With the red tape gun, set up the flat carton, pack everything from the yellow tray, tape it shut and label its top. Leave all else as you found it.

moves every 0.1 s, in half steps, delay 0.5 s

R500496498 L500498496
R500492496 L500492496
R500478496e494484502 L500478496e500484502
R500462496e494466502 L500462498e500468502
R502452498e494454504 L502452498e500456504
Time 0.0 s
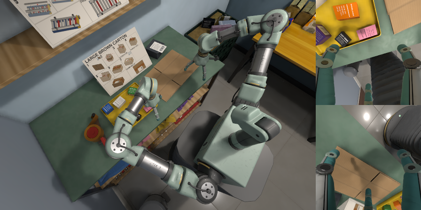C566 R561708406500600500442500419142t500418647i571541647m429541647e622616392 L486702336500600500559500581142t500582647i571459647m429459647e460642270

R502456498e494458506 L502456498e500460504
Le500474504
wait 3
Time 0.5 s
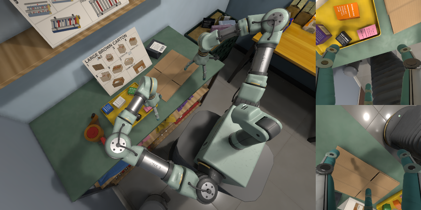C566 R561706406500600500442500419142t500418647i571541647m429541647e622614392 L486700336500600500559500581142t500582647i571459647m429459647e460640270

L500496496
hold
hold
hold
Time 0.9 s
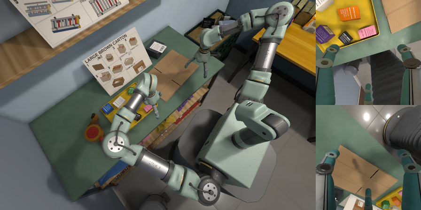C566 R561701406500600500442500419142t500418647i571541647m429541647e622608393 L486695336500600500559500581142t500582647i571459647m429459647e460635271

R500496500502500502500
R498494508504500504500
R498494520508500508500
R496490534512500512500e514504498
R496488550518500518500e522506496
R496484564524500524500e530506494
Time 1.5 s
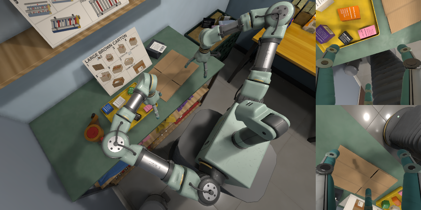C566 R561701406500600500442500419142t500418647i571541647m429541647e622608393 L486695336500600500559500581142t500582647i571459647m429459647e460635270

R494480576528500528500e540512496
R494474586532498532500e548516496
R496468594536496534500e552522494
R496462600540492538500e558526494
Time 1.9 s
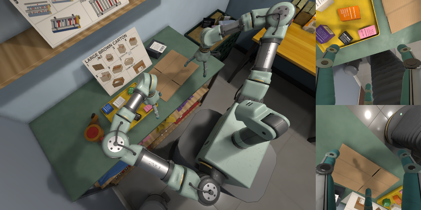C566 R560700408497600503442500419142t500418647i571541647m429541647e624609393 L486695336500600500559500581142t500582647i571459647m429459647e460635270

R498456604544490540500e560532494
R498450604548486540500e562536494
R500444598550482540500e562542494
R500442590552478540500e562550496
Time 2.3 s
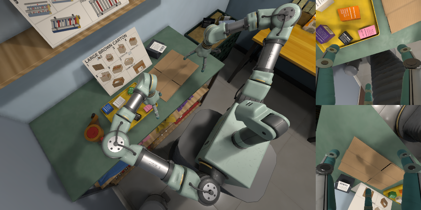C566 R559698420484597515442503419142t500418647i571541647m429541647e630610391 L486695336500600500559500581142t500582647i571459647m429459647e460635270

R500440580554474540500e560554496
R498442566554470538500e558560498
R494446552556468534500e552566502
R492450534556464532500e548572504
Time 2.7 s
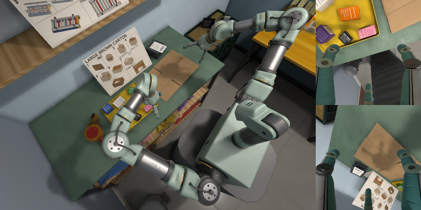C566 R558692437463587534444509417142t500418647i571541647m429541647e640615390 L486695336500600500559500581142t500582647i571459647m429459647e460635270

R486456518554460528500e542576508
R482464504552456526500e536580510
R478470496550454524500e524582516
R476478490548454524500e516580518
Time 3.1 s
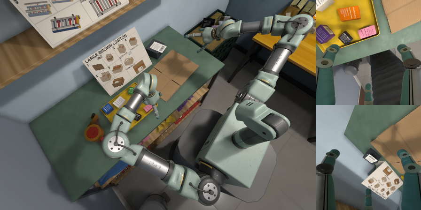C566 R557683451442565549452521415142t500418647i571541647m429541647e650622389 L486695336500600500559500581142t500582647i571459647m429459647e460635270

R476486482546454520500e506578522
R476498472544452516500e502576522
R476506466540454514500e496570522
R478516458536454510500e492566522
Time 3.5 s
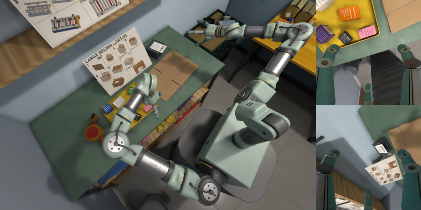C566 R554676456423540550465538415142t500418647i571541647m429541647e657632389 L486695336500600500559500581142t500582647i571459647m429459647e460635270

R480524454532456506500e484558524
R482528452528458504500e486554520
R484530454524462500500e482546520
R488530456520466500500e484544518
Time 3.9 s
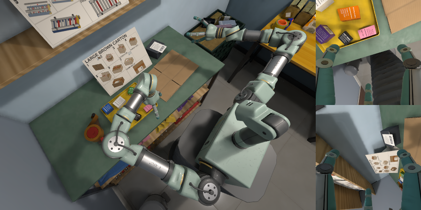C566 R550673454409519537480556420142t500418647i571541647m429541647e659643391 L486695336500600500559500581142t500582647i571459647m429459647e460635270

R490528460518472498500
R492524466514476498500
R494518472510482498500
R496512480506486498500
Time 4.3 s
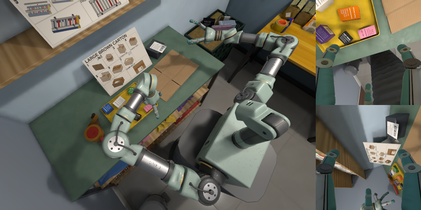C566 R547675447402510517495569428142t500418647i571541647m429541647e658652394 L486695336500600500559500581142t500582647i571459647m429459647e460635270

R498506486504492500500
R500502492
hold
hold
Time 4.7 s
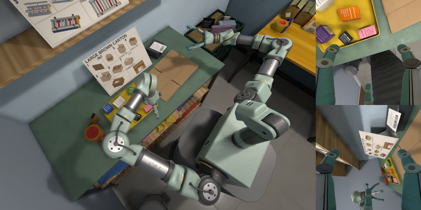C566 R545680441401510502507576435142t500418647i571541647m429541647e656657396 L486695336500600500559500581142t500582647i571459647m429459647e460635270

hold
hold
hold
hold
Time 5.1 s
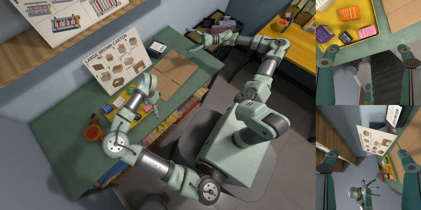C566 R544682439401510496511578438142t500418647i571541647m429541647e655659397 L486695336500600500559500581142t500582647i571459647m429459647e460635270

R502494494
R502492492
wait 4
R500498496
R496500494502496500500
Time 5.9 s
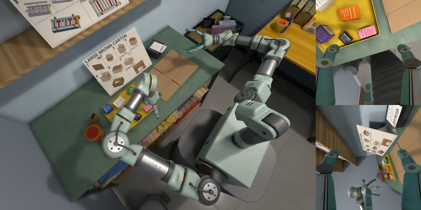C566 R544682439401510496511578438142t500418647i571541647m429541647e655658397 L486695336500600500559500581142t500582647i571459647m429459647e460635270

R486504490506492502500
R472510482510484502500
R456520472516478504500
R442528464522470504500
R426534452528462504500e430570540
R410540442532456504500
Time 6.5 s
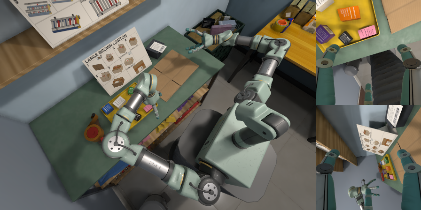C566 R544682438401510495511578439142t500418647i571541647m429541647e656658397 L486695336500600500559500581142t500582647i571459647m429459647e460635270

R396544432538450502500
R384548422540446500500
R378548416544442498500
R374548412546442496500
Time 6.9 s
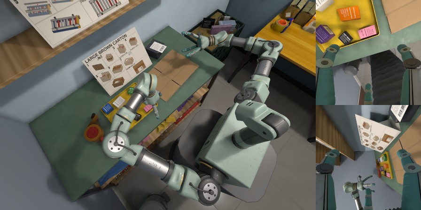C566 R537685434402509484516583447142t500418647i571541647m429541647e651664400 L486695336500600500559500581142t500582647i571459647m429459647e460635270

R374544410550442492500
R378538412552444490500
R384532418552448488500e332502511
R394524426548452486500e340490501
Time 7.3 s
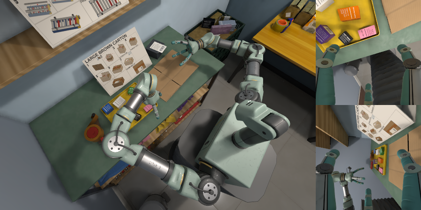C566 R522693424409513461526592470142t500418647i571541647m429541647e637675406 L486695336500600500559500581142t500582647i571459647m429459647e460635270

R408516434546458486500e356486493
R422510444540466486500e372480490
R438504454536472488500e394476488
R452500466528480490500e416478488
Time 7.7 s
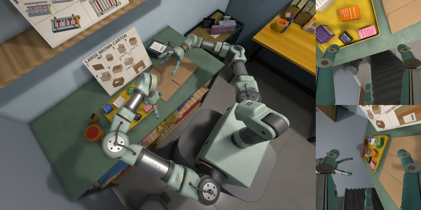C566 R503701410425529440534594503142t500418647i571541647m429541647e613682411 L486695336500600500559500581142t500582647i571459647m429459647e460635270

R468498476520486494500e440484490
hold
hold
hold
